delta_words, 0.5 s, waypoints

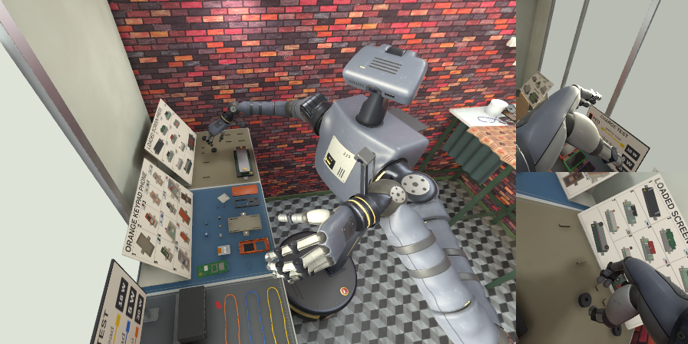R -226 876 1071, -20 97 12, -77 -8 -63, 43, tips 15 18 124, 24 76 125, 6 76 125, -10 40 66, -21 39 59. L 44 396 220, -92 38 9, 24 35 91, 96, tips 15 12 123, 21 -106 124, 4 -106 125, -13 -107 122, -28 -104 102. Base. Camera 1805, 1 72 69, 100 -1 0

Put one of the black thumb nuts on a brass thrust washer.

R left 19 down 51 away 9 tipnear 7 tipright 12 open 1t500500500i500500500m500500500r500500500l500500500 L right 0 B500500500
